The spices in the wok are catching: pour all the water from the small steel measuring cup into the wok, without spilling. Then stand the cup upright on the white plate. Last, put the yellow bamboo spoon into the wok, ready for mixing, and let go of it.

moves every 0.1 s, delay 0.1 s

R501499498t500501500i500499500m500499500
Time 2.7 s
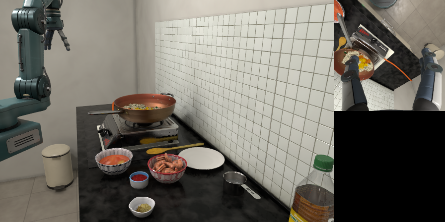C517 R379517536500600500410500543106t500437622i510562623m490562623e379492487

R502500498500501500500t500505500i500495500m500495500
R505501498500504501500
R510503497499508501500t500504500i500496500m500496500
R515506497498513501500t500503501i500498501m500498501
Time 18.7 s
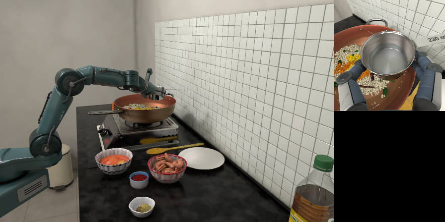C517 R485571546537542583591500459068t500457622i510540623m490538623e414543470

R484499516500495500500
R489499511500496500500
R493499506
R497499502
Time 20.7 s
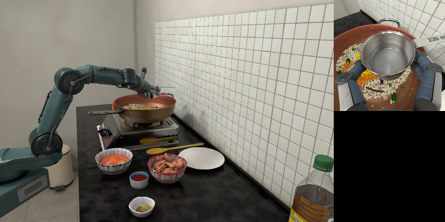C517 R480571552535546582593491465068t500457622i510540623m490538623e412542474

R500499498487499490500
R500498498487500489500
R499498499486500488500
R499499500486500488500t500525497i500480497m500480497
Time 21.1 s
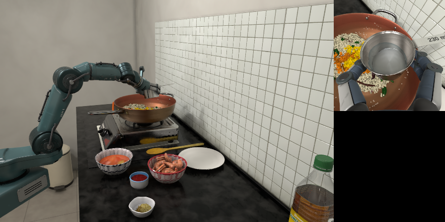C517 R481571551542555572590470470068t500457622i510540623m490538623e409542477

R499500500486500489500
R499499499486500489500
R498499499486500489500
R498499500487500489500
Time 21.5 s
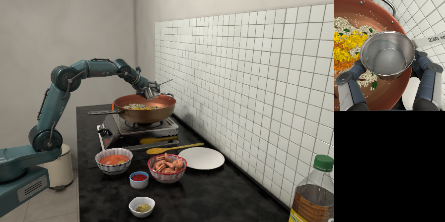C517 R481571551552561560584450478068t500457622i510540623m490538623e406542482

R498499501488500489500
R497500501489500490500
R497500501489500491500
R498500501490501491500
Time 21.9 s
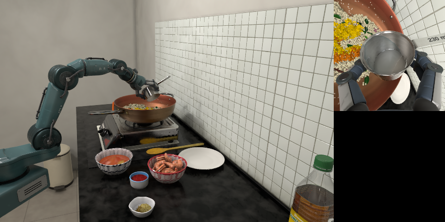C517 R480572552562562548574434489068t500456622i510540623m490538623e402541486

R498500501490501492500
R497499501490500492500
R497498501489500491500
R497497501489500491500
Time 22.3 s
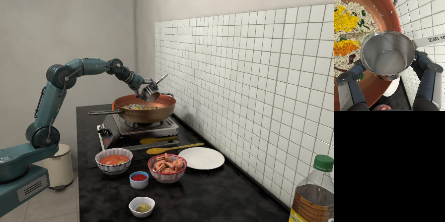C517 R480572552569560539566425499068t500456622i510540623m490538623e398542491

R497496502490500492500
R497496502490500492500
R496496502490500491500
R496495503490500491500
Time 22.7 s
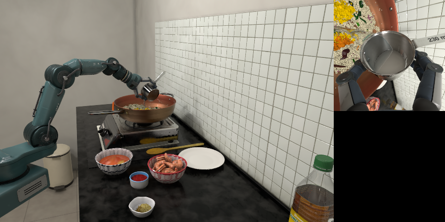C517 R478570554578555530554417512068t500456622i510540623m490538623e395542495

R497495503489500491500
R497496502489501491500
R497496502490500491500
R496497503489500491500
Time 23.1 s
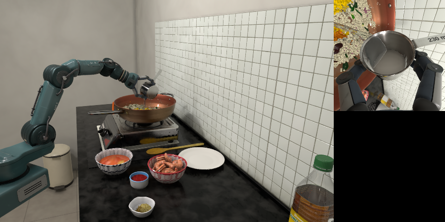C517 R477568555585549521543414526068t500457622i510540623m490538623e392543499

R496497504488500491500
R496497504488500490500
R496497503487500489500
R495498504487501489500
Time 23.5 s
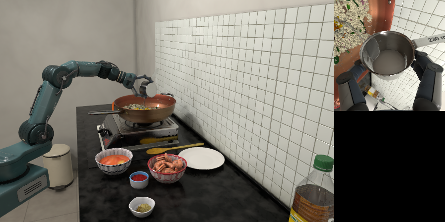C517 R476567557591538513530414542068t500457622i510540623m490538623e389544503

R495498505487500490500
R496498504489500491500
R497498502491500492500
R498499501494500494500
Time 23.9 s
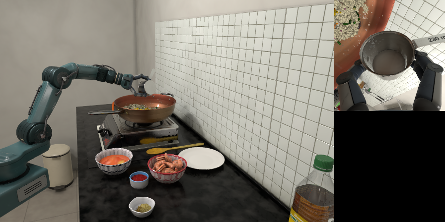C517 R474566559595529508520418554068t500457622i510540623m490538623e387546507

R499499500496500497500
hold
hold
hold
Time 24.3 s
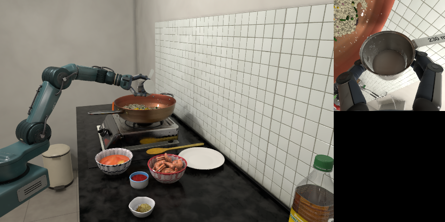C517 R474566560596526507518420557068t500457622i510540623m490538623e387546508

hold
hold
R502500497
hold
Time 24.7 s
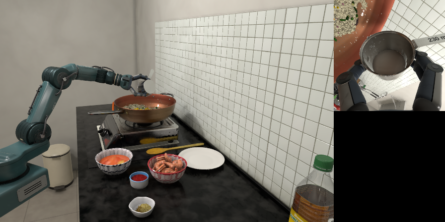C517 R474566559596526507518420557068t500457622i510540623m490538623e387546507

hold
hold
hold
hold
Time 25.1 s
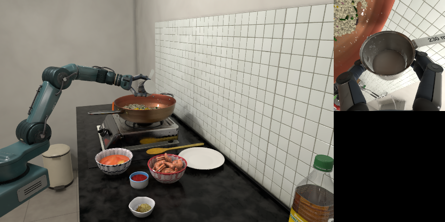C517 R474566559596526507518420557068t500457622i510540623m490538623e387546507

hold
hold
hold
hold
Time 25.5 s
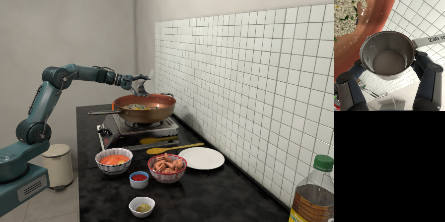C517 R474566559596526507518420557068t500457622i510540623m490538623e387546507

hold
hold
hold
hold
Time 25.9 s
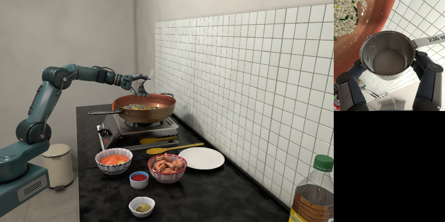C517 R474566559596526507518420557068t500457622i510540623m490538623e387546507

hold
hold
hold
hold
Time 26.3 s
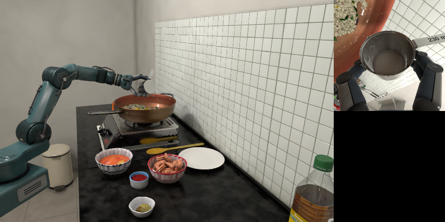C517 R474566559596526507518420557068t500457622i510540623m490538623e387546507

hold
hold
hold
hold
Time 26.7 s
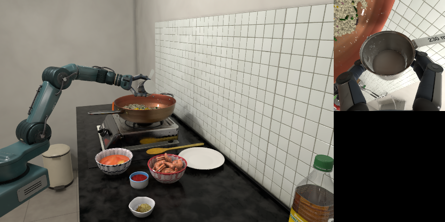C517 R474566559596526507518420557068t500457622i510540623m490538623e387546507

hold
hold
hold
hold
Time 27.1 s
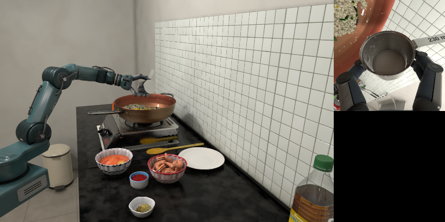C517 R474566559596526507518420557068t500457622i510540623m490538623e387546507

hold
hold
hold
hold
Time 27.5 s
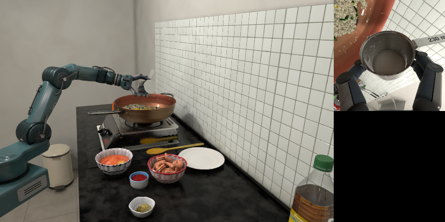C517 R474566559596526507518420557068t500457622i510540623m490538623e387546507

hold
hold
hold
hold
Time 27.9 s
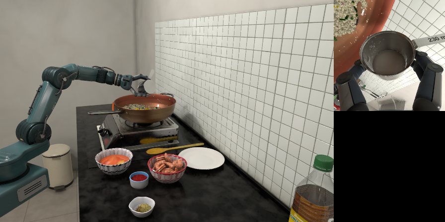C517 R474566559596526507518420557068t500457622i510540623m490538623e387546507

hold
hold
hold
hold
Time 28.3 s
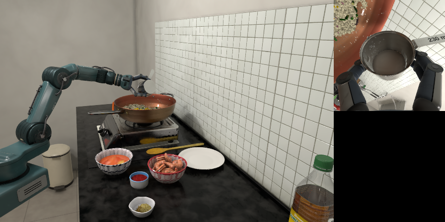C517 R474566559596526507518420557068t500457622i510540623m490538623e387546507

hold
hold
hold
hold
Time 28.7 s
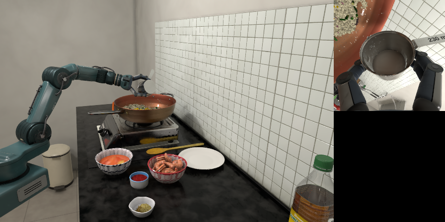C517 R474566559596526507518420557068t500457622i510540623m490538623e387546507

hold
hold
hold
hold
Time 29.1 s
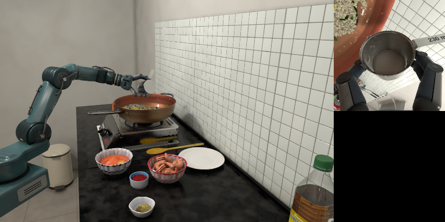C517 R474566559596526507518420557068t500457622i510540623m490538623e387546507

hold
hold
hold
hold
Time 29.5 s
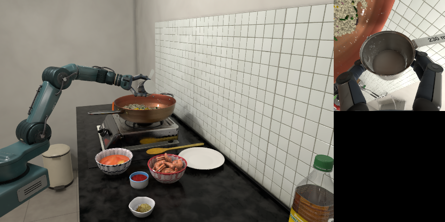C517 R474566559596526507518420557068t500457622i510540623m490538623e387546507

hold
hold
hold
hold
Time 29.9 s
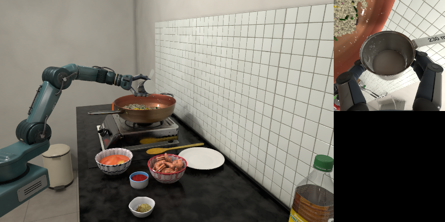C517 R474566559596526507518420557068t500457622i510540623m490538623e387546507

hold
hold
hold
hold
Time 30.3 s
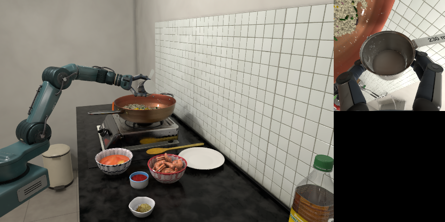C517 R474566559596526507518420557068t500457622i510540623m490538623e387546507

hold
hold
hold
hold
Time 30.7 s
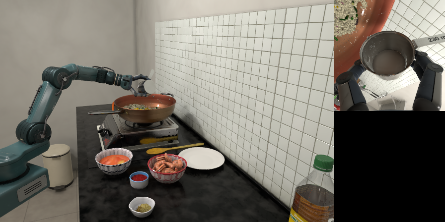C517 R474566559596526507518420557068t500457622i510540623m490538623e387546507

hold
hold
hold
hold
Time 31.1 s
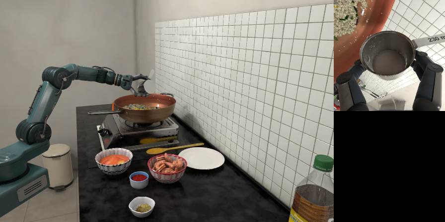C517 R474566559596526507518420557068t500457622i510540623m490538623e387546507

hold
hold
hold
hold
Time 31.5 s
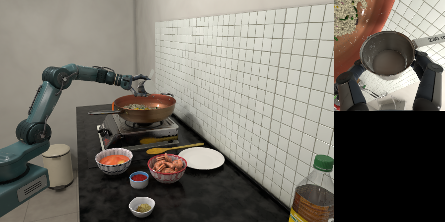C517 R474566559596526507518420557068t500457622i510540623m490538623e387546507

hold
hold
hold
hold
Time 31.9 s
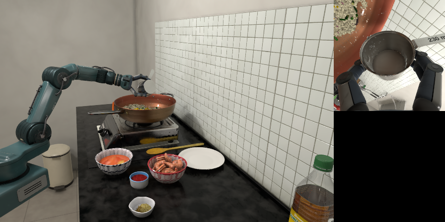C517 R474566559596526507518420557068t500457622i510540623m490538623e387546507

hold
hold
hold
hold
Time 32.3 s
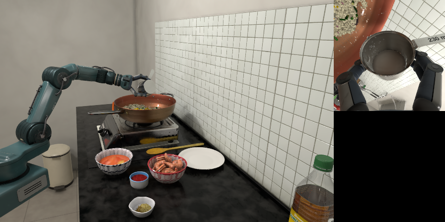C517 R474566559596526507518420557068t500457622i510540623m490538623e387546507

hold
hold
hold
hold
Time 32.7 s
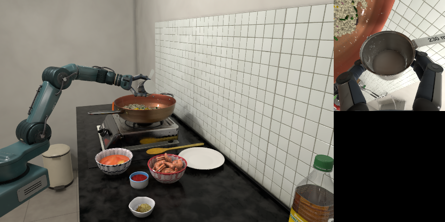C517 R474566559596526507518420557068t500457622i510540623m490538623e387546507

hold
R501499498502501501500
R502499497505501502500
R503499495510502505500
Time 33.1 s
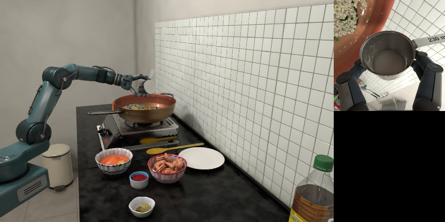C517 R474566559596528507519418554068t500457622i510540623m490538623e388546507

R505498492515504508500
R507498491520505511500
R508498490524506513500
R509497488527507515500
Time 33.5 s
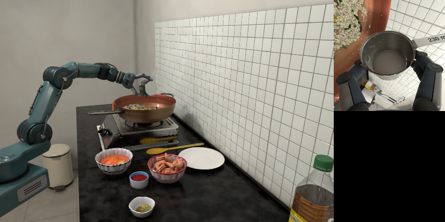C517 R477566556591540510536411528068t500456622i510540623m490538623e390545505

R510497487530507517500
R511497487531507517500
R511498487531508517500
R512498486531508516500
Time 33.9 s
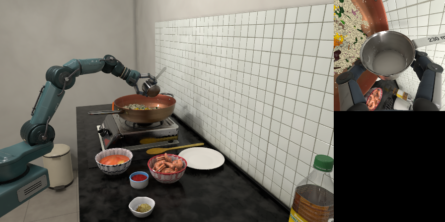C517 R482566551579556523560423479068t500456622i510540623m490538623e396544499

R514498483531508515500
R518499478530508513500
R522499474529509511500
R527501469528511509500
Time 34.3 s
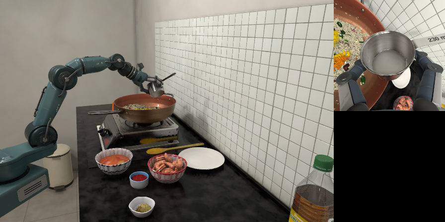C517 R489565543573557537567449447068t500457622i510540623m490538623e401542489

R531501464527512507500
R535502461526513505500
R538504459524513504500
R539507458520513503500
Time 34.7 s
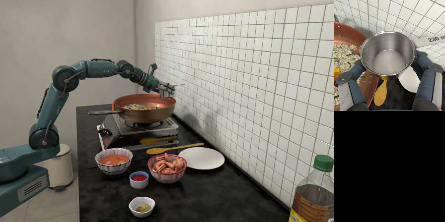C517 R504566528576548543558481421068t500457622i510540623m490538623e408542480

R538509458516513502500e524505480
R537512460512513501500e525508484
R536515461509513500500e524511489
R534520464505512500500e523513494
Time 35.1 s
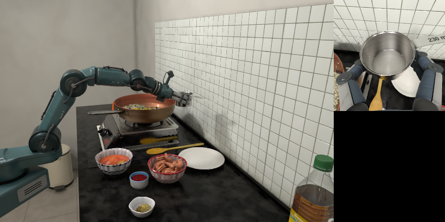C517 R521572510583542537541498409068t500457622i510540623m490538623e419546473

R530524467502511500500e523514497
R525528473500510500500e520515498
R519532479500508499500e518514498
R513536485500505499500
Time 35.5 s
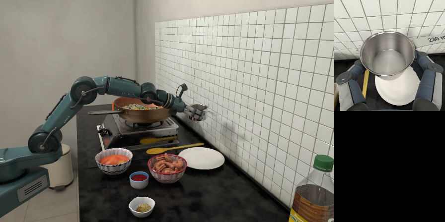C517 R533584499587542525528500404068t500457622i510540623m490538623e428552471

R507540490500503500500
R503542494500503500500
R500542498
R498540501500502500500
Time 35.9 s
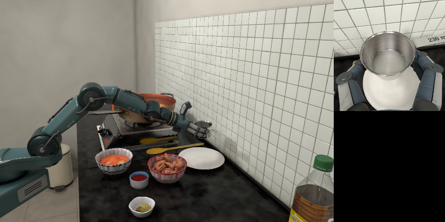C517 R536602496588542522524500403068t500457622i510540623m490538623e435557468

R498537500500503500500
R498532501500504500500
R498528500500504500500
R498522500500504500500
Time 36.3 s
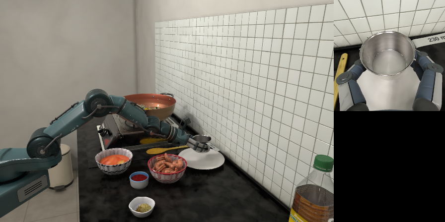C517 R536617496589542517519500402068t500457622i510540623m490538623e439563471

R499517499500503500500
R499511500500502500500
R498506500
R498502500500501500500
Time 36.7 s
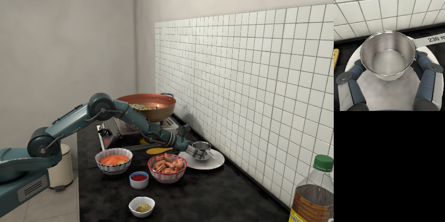C517 R536623496590542514515500401068t500457622i510540623m490538623e440566472

hold
hold
hold
hold
